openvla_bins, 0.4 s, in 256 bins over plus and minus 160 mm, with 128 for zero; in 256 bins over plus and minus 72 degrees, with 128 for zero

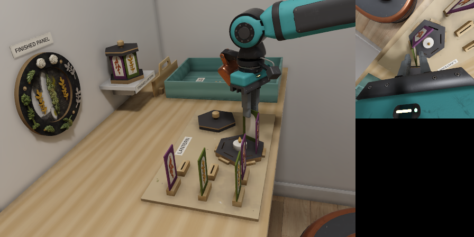R 201 -22 837, 11 88 46, -76 38 -53, 22. Camera 512, -11 -88 -46

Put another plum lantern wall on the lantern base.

126 117 122 128 128 128 50
